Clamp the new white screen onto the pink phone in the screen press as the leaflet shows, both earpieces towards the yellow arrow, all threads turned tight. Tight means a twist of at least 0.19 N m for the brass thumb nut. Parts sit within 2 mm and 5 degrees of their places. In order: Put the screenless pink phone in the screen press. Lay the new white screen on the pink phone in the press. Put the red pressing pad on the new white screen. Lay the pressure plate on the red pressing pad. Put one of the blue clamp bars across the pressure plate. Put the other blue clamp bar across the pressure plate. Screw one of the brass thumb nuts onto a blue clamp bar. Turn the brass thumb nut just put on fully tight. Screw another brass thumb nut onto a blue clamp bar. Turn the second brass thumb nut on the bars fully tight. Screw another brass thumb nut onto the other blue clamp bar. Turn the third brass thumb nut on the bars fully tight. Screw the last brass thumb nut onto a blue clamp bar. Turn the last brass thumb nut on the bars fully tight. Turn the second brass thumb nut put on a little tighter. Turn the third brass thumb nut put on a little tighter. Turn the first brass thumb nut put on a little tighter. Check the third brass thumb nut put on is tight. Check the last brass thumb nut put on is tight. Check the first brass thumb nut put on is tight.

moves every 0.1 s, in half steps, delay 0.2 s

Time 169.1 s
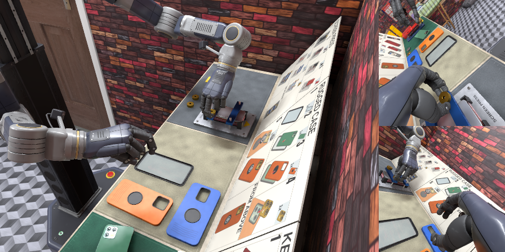C541 R466620366550585515581447525038t515520625i524573625m506573625r490540566l479539559e373623400 L512638431500600500570500571018t514470624i524437625m506438625r490457556l478458551e480592501

L494498501500520500500
L496498502
hold
L496498502501492498500t501487496i499505498m500507497
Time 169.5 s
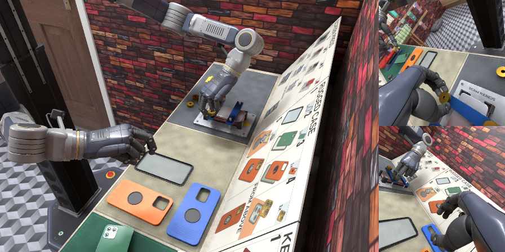C541 R466620366550585515581447525038t515520625i524573625m506573625r490540566l479539559e373623400 L512638431500600499586501551018t514470624i524437625m506438625r490457556l478458551e484589495

L496498502501458498500t500495499i500502500m500502499e480518532
L496500502501420498500t500501500i500499500m500499500
L497500500500402500500t501502500i500497500m500498500
L499498502500400500500t502503500i500496500m500497500e431554554
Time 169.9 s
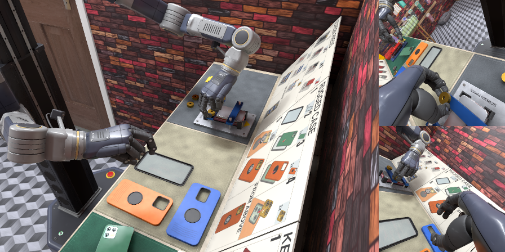C541 R466620366550585515581447525038t515520625i524573625m506573625r490540566l479539559e373622400 L512639431500600500567500574020t512471624i524437625m506437625r490457556l478458551e479593502

L500498500500400500500t501504500i500495500m500497500
L501498498498400499500t501505500i500495500m500494499r500500503l501502502
L498498499498402499500m500494499r500501504l501503503
L498496499500402500500i500497501m500496500r500502507l501502504
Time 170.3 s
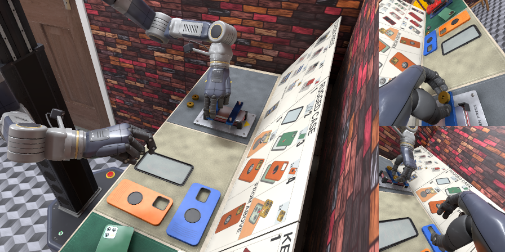C541 R466620367550585515581447525038t515520625i524573625m506573625r490540566l479539559e373622400 L512639431499600501498499600029t514475624i524432625m506432625r490457556l478459551e463605510

L498498499501402498500r500501504l500501503
L498498499501402498500r500500504l500499504
L498498499501402498500r500500502e459532457
L498498499501402498500r500500502l500499503
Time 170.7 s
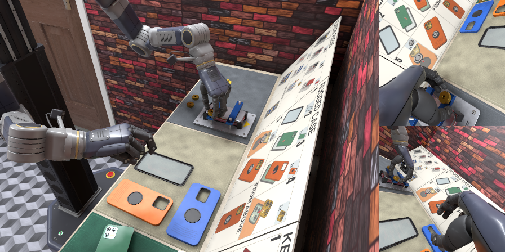C541 R466620367550585515581447525038t515520625i524573625m506573625r490540566l479539559e373622400 L512639431499600500431499573034t515478624i524429626m506428625r490459562l478461556e448615505

L497500500501402498500r500500502l500500502
L497500500500402500500r500500502e532498454
L499500502502402501500
L500498500503402500500r500501501
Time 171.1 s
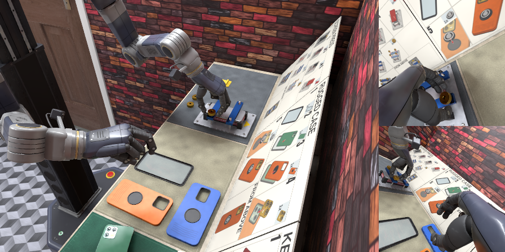C541 R466620366550585515581447525038t515520625i524573625m506573625r490540566l479539559e373623400 L512638431499600499400499507034t515478624i524429626m506428625r490459565l478460559e448618495

L498500499503402500500l501501500
L497498500502408501500e553472432
L496498499502442501500
hold
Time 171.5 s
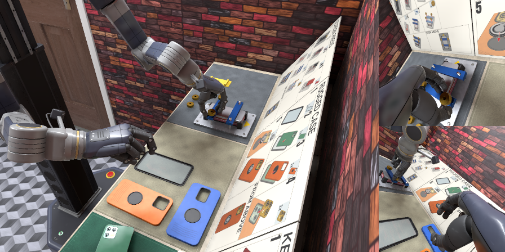C541 R466620366550585515581447525038t515520625i524573625m506573625r490540566l479539559e373623400 L512639431500600499420500439034t515478624i524429626m506428625r490460566l479461559e459613482

hold
hold
hold
Lt500497501i500505500m500504500
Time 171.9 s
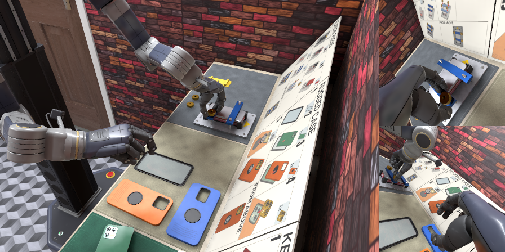C541 R466620366550585515581447525038t515520625i524573625m506573625r490540566l479539559e373622400 L512638431500600500426500433034t515478624i524429626m506428625r490460566l479461559e461612480

Lt500490501i500506500m500511500
Li500506500m500505500
L499498502t500494500i500506500m500506500
Lt501497498i499502499m500501499
Lt501491497i499504499m500504499r500500498l500500499
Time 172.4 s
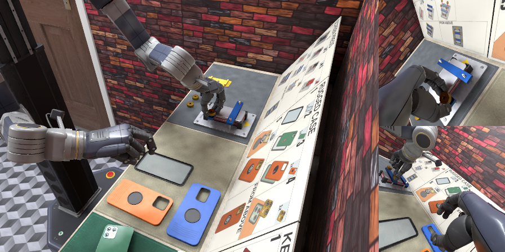C541 R466620366550585515581447525038t515520625i524573625m506573625r490540566l479539559e373622400 L512638431500600500426500433022t515472625i524435626m506435626r490460566l479461559e461612480

L499498502500506500500t502486496i499505498m500505498r500500497l501500497
L499498502500540500500t502483495i499507498m500506498
L500498503498578499500t502479493i499509497m500507496r500500497
L499498502498594499500t501480493r500500497l501499497e449522569
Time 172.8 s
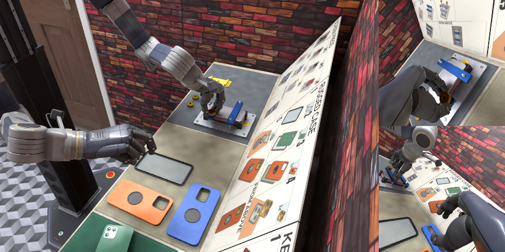C541 R466620366550585516581447525038t515520625i524573625m506573625r490540566l479539559e373622400 L512638431499600500422500437019t515471624i524436625m506437625r490460564l479461557e459613482

L499498502498598499500t501480493i499509497m500508497
L500498500500600500500r500500497
L500498500500600500500t501480493i498510497r500499497l500500498e464506548
L498498499498598499500l500500498
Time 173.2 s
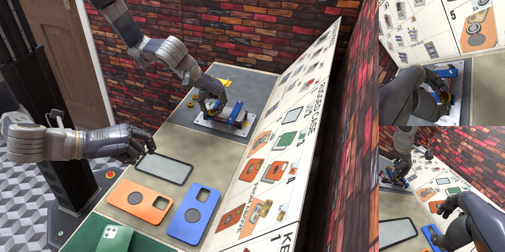C541 R466620366550585515581447525038t515520625i524573625m506573625r490540566l479539559e373622400 L512639431499600500400499493018t516470624i524437625m506438624r490460561l479460555e450617493

L498498499498598499500e511484551
L498498499498600499500t501481494r500499498l500499499
L497498500497598500500
L497498500499598502500
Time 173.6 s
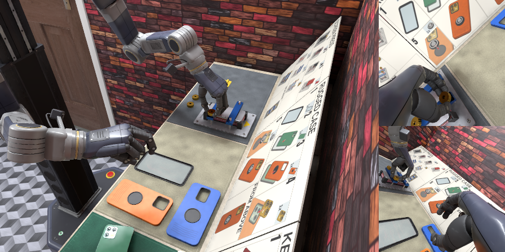C541 R466620366550585515581447525038t515520625i524573625m506573625r490540566l479539559e373623400 L512639431500600501428499569018t515470624i524437625m507438625r490459558l479460552e449614506

L497498500499598502500t501482495i499509498m499508497r500499499l500499499
L497498500499598502500t500483495
L496498499499598502500
L496498499500598500500t500485495i498508497m500507497r499499499
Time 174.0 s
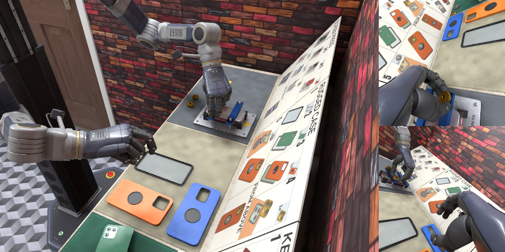C541 R466620366550585515581447525038t515520625i524573625m506573625r490540566l479539559e373622400 L512639431500600501494499600017t515469624i524436625m506437625r490458557l478459551e464604511

L497498500500600500500t501486496i498507498e576440453
L497498500500600500500t501487497m500506498
L497498500500590500500i499506498
L497498500499556502500t502487496
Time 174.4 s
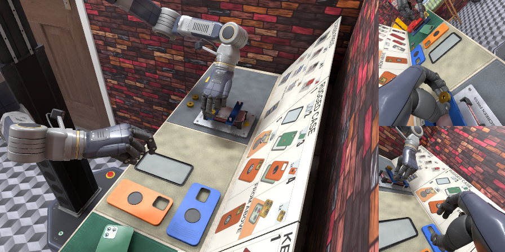C541 R466620366550585515581447525038t515520625i524573625m506573625r490540566l479539559e373622400 L512639431500600500563500577018t514470624i524437625m506437625r490457556l478458551e481592501

L497498500500520500500t502487496
Lt502488497i499505499m500505498
Lt501488497
L496498502500492500500t501490498i499504499m500504499
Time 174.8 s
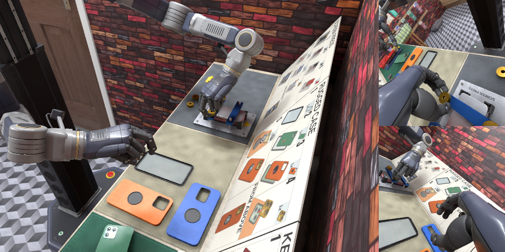C541 R466620366550585515581447525038t515520625i524573625m506573625r490540566l479539559e373622400 L512639431500600500586500552018t514470624i524437625m506437625r490457556l478458551e484588495

L497498500500458500500t500497499i500502499m500501499e482518533
L497498500500422500500t500501500i500499500m500499500
L496498502500406500500t501502500i500498500m500498500
L499498502500402500500t501503500i500496500m500497500
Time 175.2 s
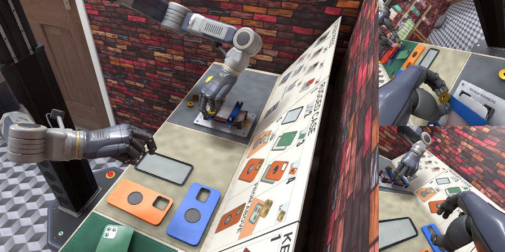C541 R466620366550585516581447525038t515520625i524573625m506573625r490540566l479539559e373623400 L512639431500600501573500569019t513471625i524437625m506437625r490457556l478458551e480592502

L500500500500402500500t501504500i500495500m500496500e427550542
L498500499500402500500t501506500i500493500m500494500r500500503l500501504
L498498499500402500500t501504500i500496500r500501504l500501503
L498498499500402500500r500502507l501502506
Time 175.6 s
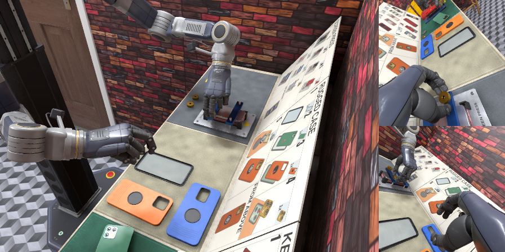C541 R466620367550585515581447525038t515520625i524573625m506573625r490540566l479539559e373622400 L512639431499600501508499600027t514475625i524432625m506432625r490457556l478458551e464604511

L497498498501402498500r500501504l500501503
L498498499501402498500m501500500r500499504l500500503
L497500500500402500500r500500502l500500502
L497502500502404501500r500500502e480522452
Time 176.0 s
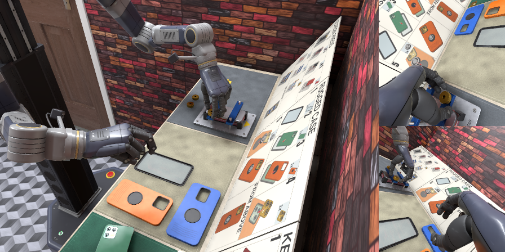C541 R466620367550585515581447525038t515520625i524573625m506573625r490540566l479539559e373622400 L512638431500600500438500579034t515478625i524429625m506428626r490459562l478460557e449614506

L497502500503402500500
L497500500503402500500r500500501l501500501e533498452
L497502500502402501500r500501501
L499500502503402500500
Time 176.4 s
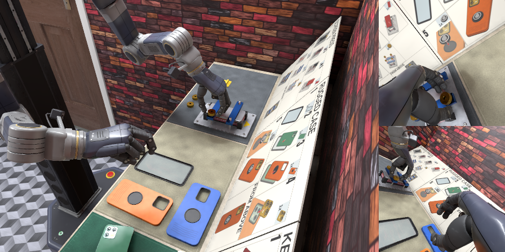C541 R466620366550585515581447525038t515520625i524573625m506573625r490540566l479539559e373622400 L512638431500600499401500516034t515478625i524429625m507428626r490459564l478460558e448617496

L497500500503402500500r500501501
L497500500502408501500e555472431
L496500499502442501500
hold
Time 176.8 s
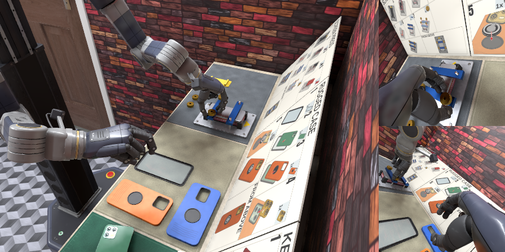C541 R466620366550585515581447525038t515520625i524573625m506573625r490540566l479539559e373622400 L512639431501600499416500446034t515478625i524429625m507428626r490460566l479460559e460613483

L497498500l500501501
hold
Lt500495500i500504500m500505500
Lt500494500i500505500m500506500
